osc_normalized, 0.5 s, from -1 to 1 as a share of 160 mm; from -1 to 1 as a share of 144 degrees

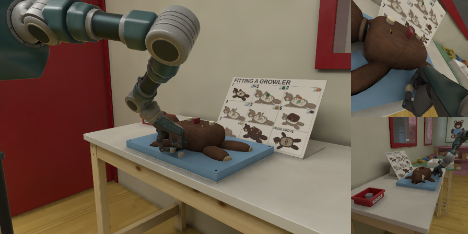R 350 -346 3, -1 -1 -100, 65 -76 0, 8, tips 18 30 105, 18 62 107, 7 44 71, -10 41 63, -21 39 57. Base. Camera -388 -809 308, 84 51 -20, 52 -86 -2

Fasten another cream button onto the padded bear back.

[0.099, 0.031, 0.477, 0.000, 0.000, 0.000, 1.00, 0.001, 0.007, 0.005, 0.001, -0.006, 0.002, 0.000, 0.001, -0.032, 0.001, 0.003, -0.030, -0.002, 0.003, -0.022, 0.000, 0.000, 0.000]
